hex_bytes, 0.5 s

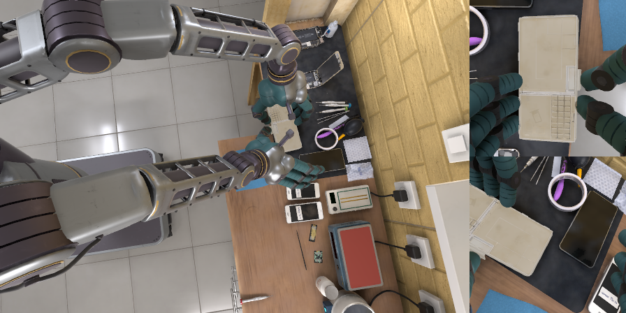R 197 954 136, 55 80 23, 63 -22 -74, 202, tips 0 -119 232, 37 116 235, 0 116 235, -37 116 235. L 179 972 281, 16 95 -25, -97 11 -23, 82, tips 0 56 231, 37 -49 234, 0 -54 234, -37 -54 234. Camera 1007, 0 99 13, 100 0 0

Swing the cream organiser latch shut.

86F84B88277180E86C05980080080080080080080080080080080080081089780E7D580F87BAAC80080080080080080080080D801800800800
